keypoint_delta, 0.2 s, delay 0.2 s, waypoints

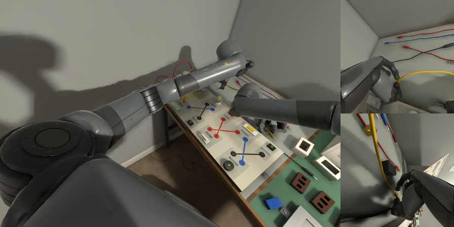R 427 507 273, 15 80 -58, 99 -15 5, 8, tips 17 29 108, 26 64 109, 6 44 75, -13 40 67. L 264 455 521, 2 97 -24, -31 -22 -93, 0, tips 17 -35 108, 25 -57 109, 6 -45 63, -14 -43 56. Base. Head 28 52. Camera 1332, -1 79 61, 100 2 0

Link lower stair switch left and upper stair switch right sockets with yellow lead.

R500502500507498500492501499t501504500i500492500m500500501r500501500 L501500501497500496500502504t501496499i500504498m500500500r500502501 B500500501 E499500
